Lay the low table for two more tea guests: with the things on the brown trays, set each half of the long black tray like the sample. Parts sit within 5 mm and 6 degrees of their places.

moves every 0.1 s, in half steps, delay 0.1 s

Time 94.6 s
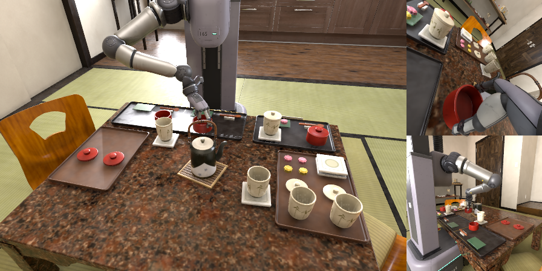C535 R502641476499600500569501428075t512497604i520585606m505583605r492536547e412576504

R623536582500454500500e581560453
R615538577500456500500e584558460
R597536563500464498500e575550471
R574532549500472498500e560538481
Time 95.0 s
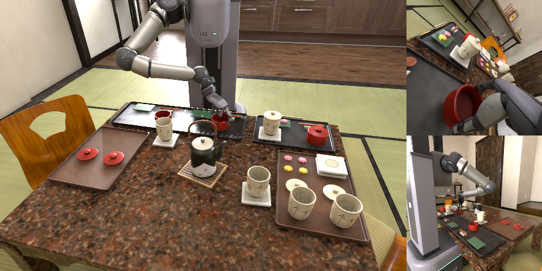C535 R518646487499600500583501444075t512497604i520585606m505583605r492536547e425585497

R545524530
R525518516500490500500
R511510507
hold
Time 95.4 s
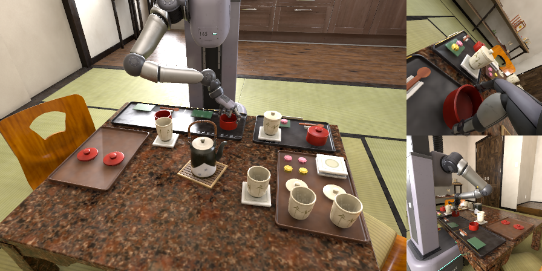C535 R524650491500600500587500450075t512497604i520585606m505583605r492536547e430588496

hold
hold
R500514500t499521501
R500530500
R500534500
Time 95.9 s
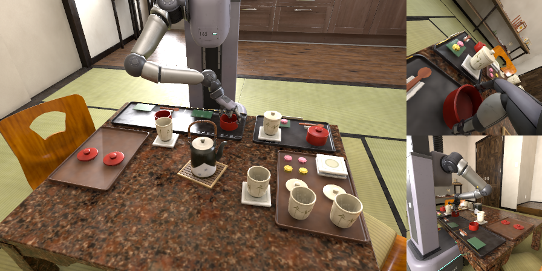C535 R524651491500600500587500451075t512497604i520585606m505583605r492536547e430589496

R500528500
R502516500
hold
hold
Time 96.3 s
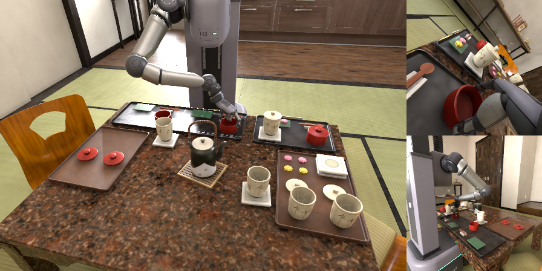C535 R524655491500600500587500451075t511497604i520585606m505583605r492536547e431590497

R500502500
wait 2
Rt500510501i500495501m500494500
Rt501500500i500499500m500499500
Rt500499500i500502499m500501500
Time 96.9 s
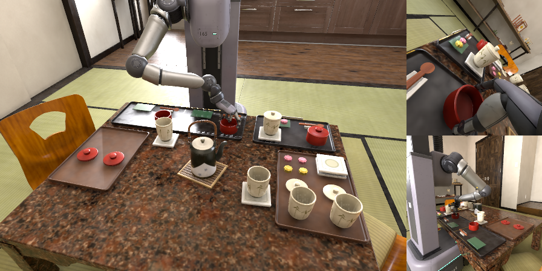C535 R524655491500600500587500451076t511495604i520585606m505583605r492536547e431590497

Rt500498500m500503500
Rt500497500i500501500m500504500
Rm500504500
hold
hold
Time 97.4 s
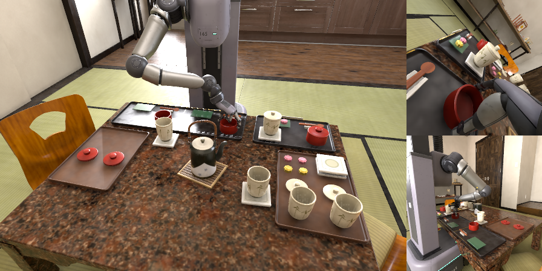C535 R524655491500600500587500451081t512491604i520587605m505588605r492536547e431590497

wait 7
Ri499499500
hold
hold
R500486500i500501500
R500462500e492490495
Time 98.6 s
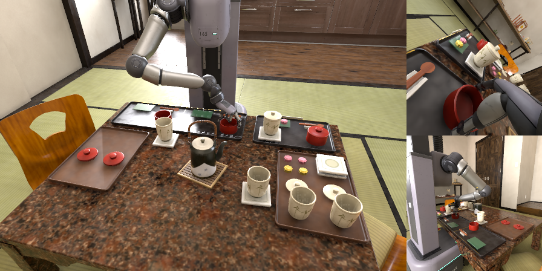C535 R524655491500600500587500451081t512491604i519586605m505589605r492536547e431590497

R500452500t500499500i501501500m500501500r500499502e491488493
R502462500i501501500r500499504
Rt501499499i500502499r500498505
Rt501499500r500499505
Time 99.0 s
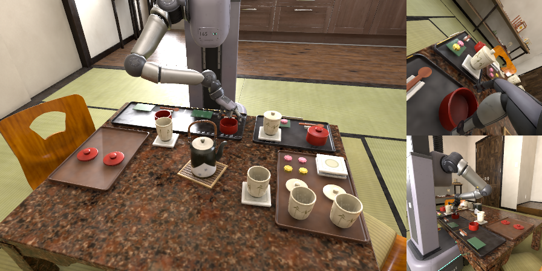C535 R524649491500600500587500451081t512490603i520587605m505589605r492535550e430588496

R500498500r500499504
Rr500500503
hold
hold
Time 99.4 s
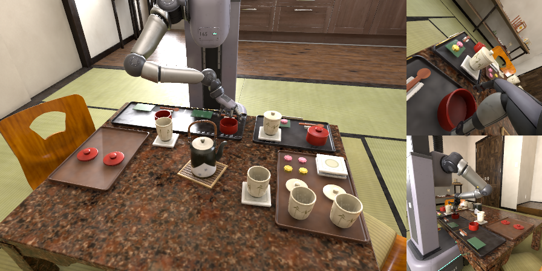C535 R524649491500600500587500451081t513489603i519586605m505589605r492534555e430588496

hold
R500502500
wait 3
R483486492500506500500t500504501i501498500m500496500
R461474484500512500500t500512501i501490500m500488500
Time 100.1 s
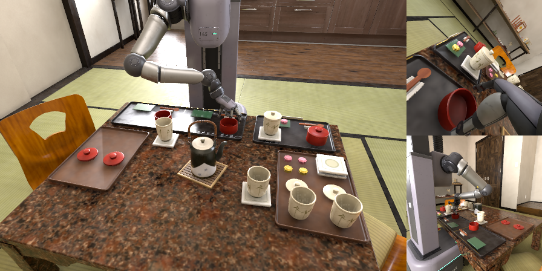C535 R524649491500600500587500451081t513489603i519585606m505589605r492534555e430588496

R428462471500522500500t500512501m500488500
R401458463500532500500t500512500m500488500e416450542
R380458455500538500500t500511500i500493499m500488500e404440559
R370460450500542500500t500502500i499500500m500499500e403434571
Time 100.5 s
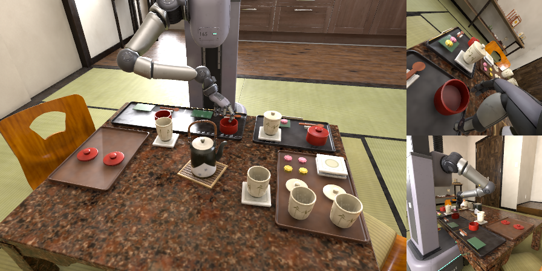C535 R512644486500600500580500440058t513504605i520575606m505575605r492534555e418581501

R364464447500542500500t500509500i499495500m500496500r500500499e411428576
R362466447500542500500t500504500i500496500m500496500r500500501e420424579
R360468449500544502500i500497500r500500501e430424580
R360470449500544502500t500499500m500499500e443426579
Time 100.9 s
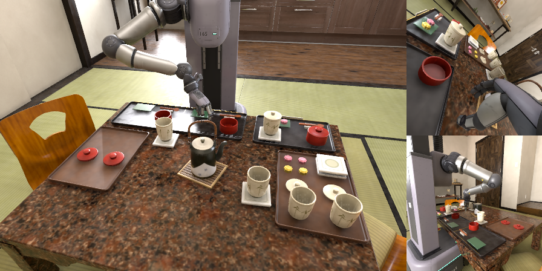C535 R491638478500600500564500423045t513511605i520569606m505569605r492534555e404569513

R360474447500544502500t500508499i500497499m500497499r500500499e453432578
R360480447500544500500t500501500i500497500m500499500r500500499
R358486445500544500500t500506500i500497500m500496500
R358492445500544500500t500497500i500499500m500500501
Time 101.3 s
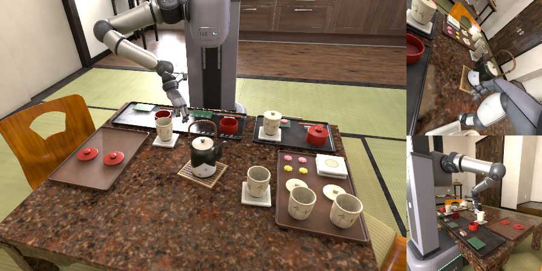C535 R468634469500600500544500410040t513514604i520567605m505566605r492534555e397559525

R358500445500544500500m500501500r500500501
R358510445500544502500
R358520445500544502500
R360530445500544502500
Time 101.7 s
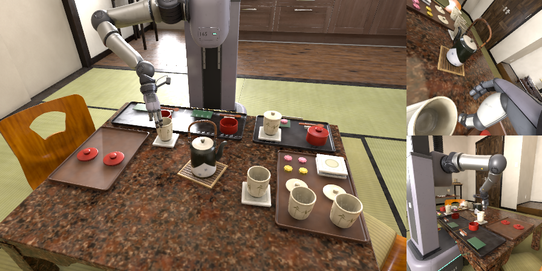C535 R446635460500600501521501402042t513512604i520566605m505567605r492534556e395554531

R364540445500544500500
R368548446500544500500
R372556446500544502500
R378558449498542502500e511532467
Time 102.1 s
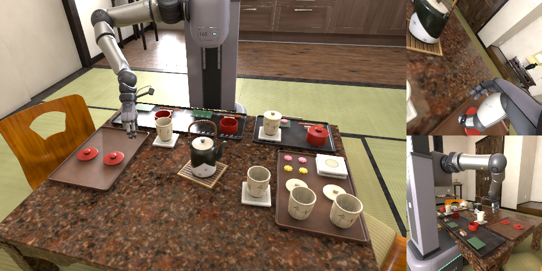C535 R424641451501600501496501400042t513512604i520566605m505567605r492534556e396555528

R397556458498536502500
R421550469498528502500
R451538481500518502500
R475524490
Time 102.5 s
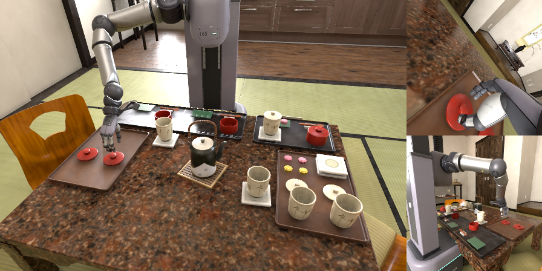C535 R408650444500600500478500403042t513512604i520566605m505567605r492534556e398560523

R488512495
R496506498500502500500
hold
hold
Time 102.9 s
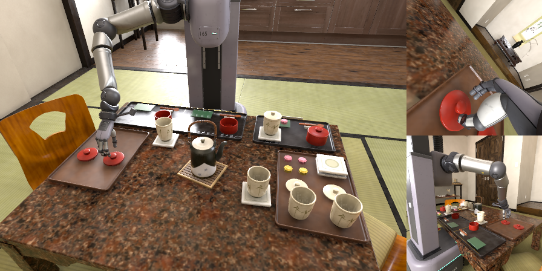C535 R406653443500600500475500403042t513512604i520566605m505567605r492534556e398561522

hold
hold
hold
R502496500
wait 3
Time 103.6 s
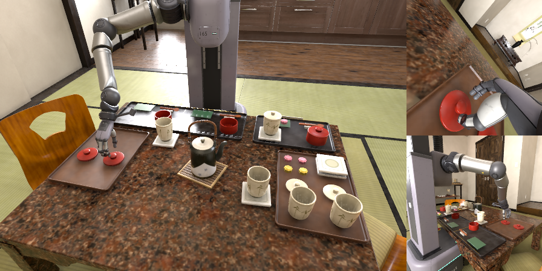C535 R406653443500600500475500403042t513512604i520566605m505567605r492534556e398561522

hold
R502510500
R502524500
R504534500
R504534502
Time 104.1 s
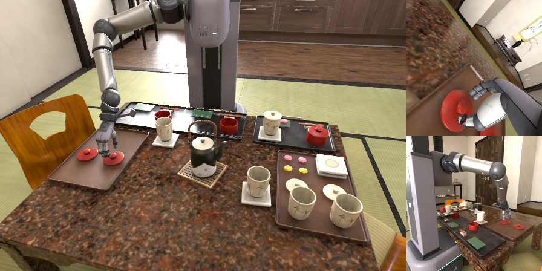C535 R406656443500600500475501403042t513512604i520566605m505567605r492534556e399562521

R502526500
R500518500
hold
hold
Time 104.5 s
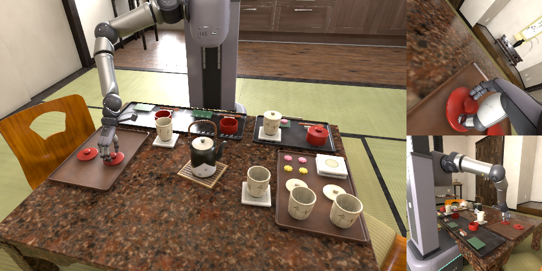C535 R406659443500600500475501403042t513512604i520566605m505567605r492534556e400565520

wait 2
Rt500505500i500495500m500495500
hold
Rt500505500m500495500
Rt500504500i500496500m500495500
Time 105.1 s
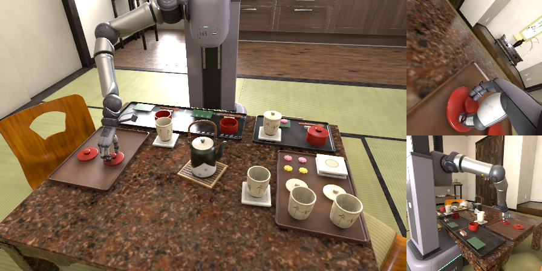C535 R406660443500600500475500403034t513516604i520562605m505563605r492534556e400565520

Rt500504500i500496500m500495500
Rt500504500i500496500m500495500
Rt500504500i500496500m500495500
Rt500504500i500496500m500495500
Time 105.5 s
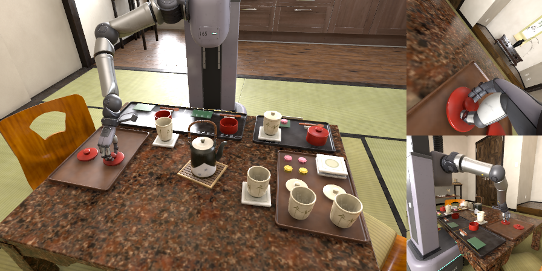C535 R406659443500600500475500403025t513520604i520557605m505557605r492534556e400565520

Rt500499500i500496500m501500500
Rt500501500i501500500m500499500
Rt500506499i500499500m500497499r500500499
Rt501511498i499497499m500495498r500500497
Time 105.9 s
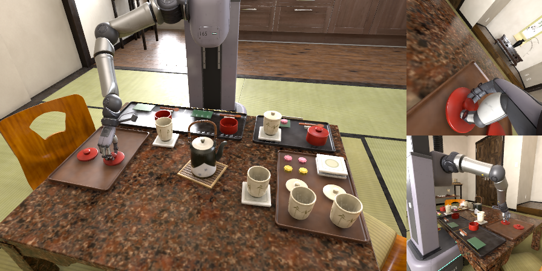C535 R406659443500600500475500403024t513519605i520555605m505556606r492534556e400565520

R504488502t501511498i499496499m500495498
R508468503500498500500t501511498i499495499m500493498
R525444508500494500500r500500498
R553426515500486500500t500511497r500500498
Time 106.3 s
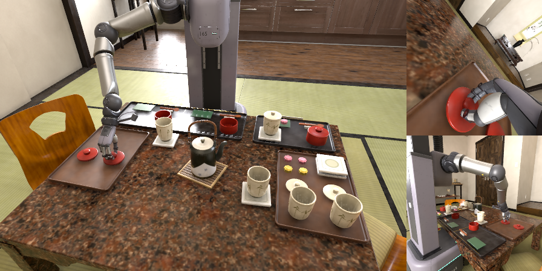C535 R407657444500600500475500403021t513522605i520555605m506555606r492534553e399562521

R580414523500478500500r500500498
R600412529500472500500i500495498r500500498
R611414534500468500500t501512497m499493497r500500498
R619420539500466500500r500500498
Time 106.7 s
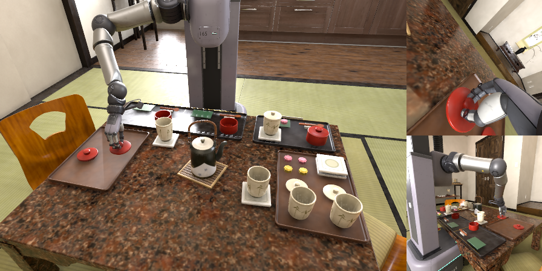C535 R419644447500600500486500401020t513522605i520555605m506555606r492534550e396556527

R625428542500466500500
R629436544500466500500i499495499r500501498e497494516
R630448546500466500500
R634462550502466500500
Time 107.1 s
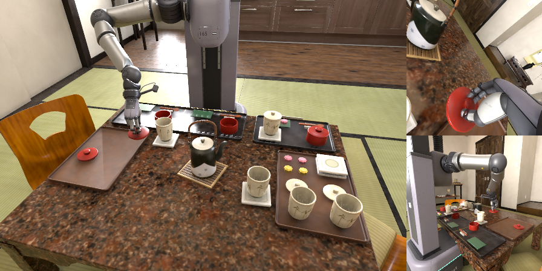C535 R438633454500600500505500400020t513522605i520554605m505555605r492534548e396554529

R636474553500466500500
R638486553500466500500r499501499
R638498555500466500500
R637508557500466500500
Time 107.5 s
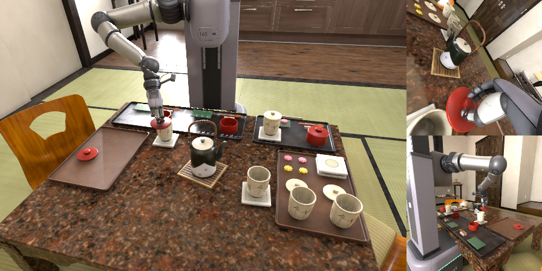C535 R462629463499600500526500403020t513522605i520554605m505555605r491536547e397558524

R637514559500466498500e532558437
R635518559500466498500e544568434
R633522558500466498500e554574433
R633524558500466500500e563576429
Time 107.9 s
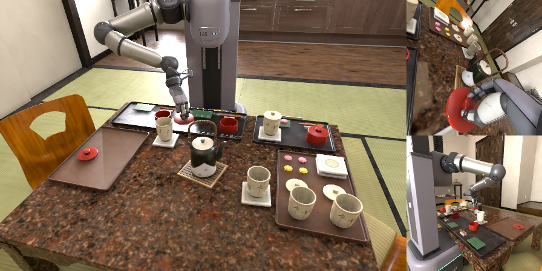C535 R481631471500600500541500409020t513522605i520554605m505555605r491536547e403568513

R633528560500466500500e575578431
R633530560500466500500e586578434
R633530560500468500500e594578438
R629532558500470500500e601574447
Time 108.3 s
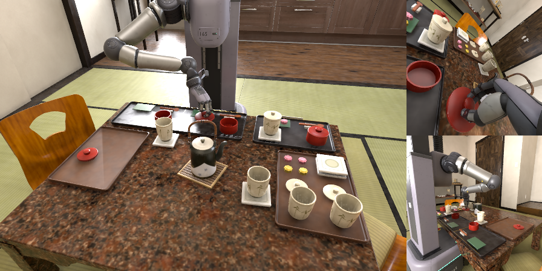C535 R502636481500600500558500418020t513522605i520554605m505555605r491536547e416580502

R618532553500472498500e596564459
R594532543500478498500e581548471
R568526530500484500500e560534483
R538520520500490500500e537522493
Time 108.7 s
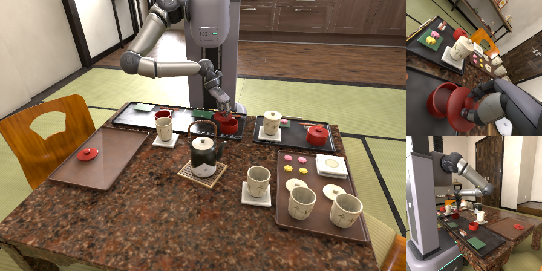C535 R520641489500600500569500427020t513522605i520554605m505555605r491536547e430589497

R519514510
hold
R504502500
hold
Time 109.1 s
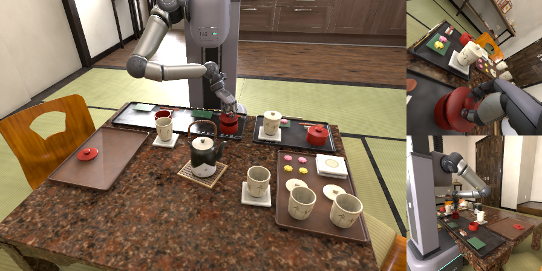C535 R523644491500600500571500430020t513522605i520554605m505555605r491536547e432591497

hold
hold
R502514500
R502530500
R502534500
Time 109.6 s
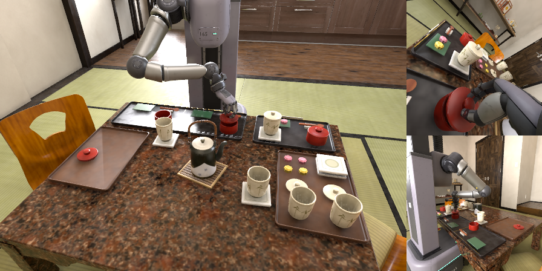C535 R524646491500600500571500430020t513522605i520554605m505555605r491536547e432591497

R500528500
R500516500
hold
hold
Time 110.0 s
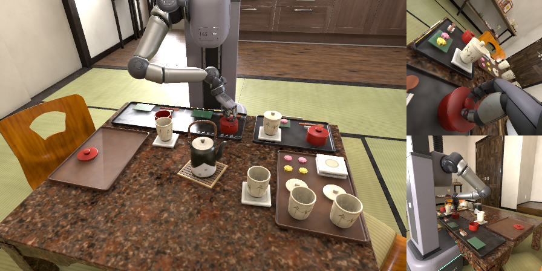C535 R524649491500600500571500430020t513522605i520554605m505555605r491536547e433592497

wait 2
Rt500506499i499497499m500497499
Rt501500500i500499500m500499500
Rt500499500i500502500m500501500
Rt500498500i500503500m500503500
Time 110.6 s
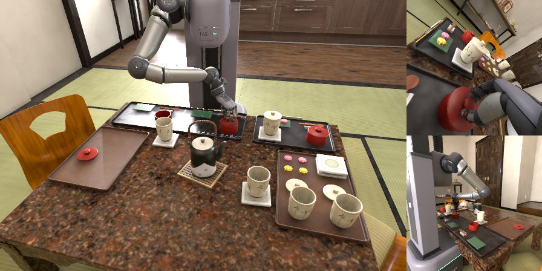C535 R524649491500600500571500430022t513520605i520555605m505555606r491536547e433592497

Rt500497500i500504500m500504500
Rt500493500i500508500m500509500r500499502
Rt500495500m500507500r500499504
Rr501499504
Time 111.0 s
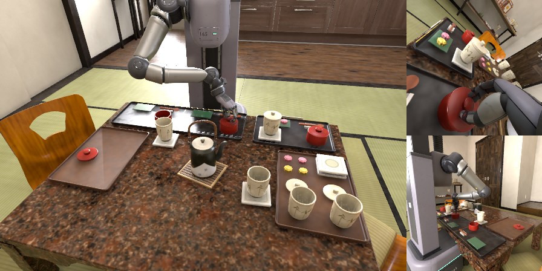C535 R524649491500600500571500430034t513516605i520561605m505562606r491535548e433592497

Rt499499500r501499505
Rr500499505
R500488500
R500468500r500500502e496494498
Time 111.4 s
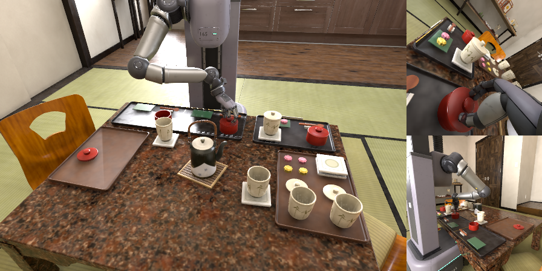C535 R524649491500600500571500430038t513514605i520564605m505565606r492534554e433592497

R486452495500506500500e486486499
R463450483500516500500e467480507
R434456470500528502500e446472517
R409464460500538500500e429464532
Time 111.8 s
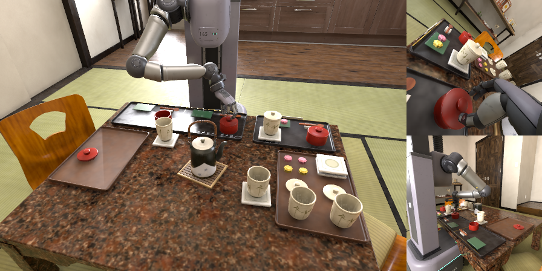C535 R519642489500600500566500425038t512514605i520564605m505565606r492534555e428589498

R392470454500544500500e422456541
R384476451500548500500e419452549
R382480451500550502500e421452553
R380482453500550502500
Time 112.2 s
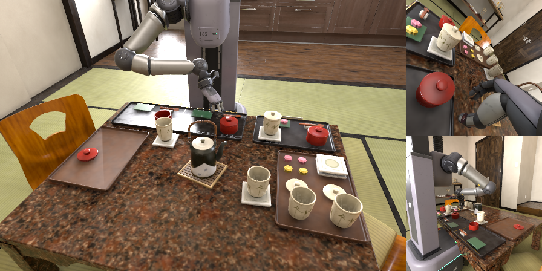C535 R501637481500600500545500411038t512514605i520564605m505565606r492534555e415582505

R380484455500550502500
R379486457500550500500
R379486459500550500500
R379488461500550500500e454448558
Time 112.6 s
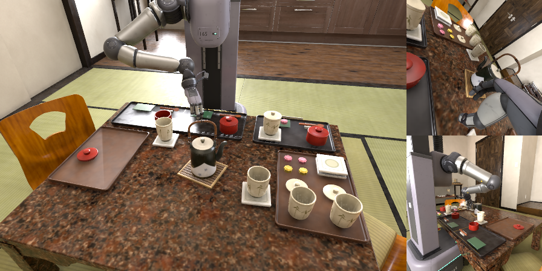C535 R485635475500600501522500403038t512514605i520564605m505565606r492534555e405573513

R379490465500550500500e463452557
R378492469500550502500e467454555
R378494471500550502500
R376496473500550502500
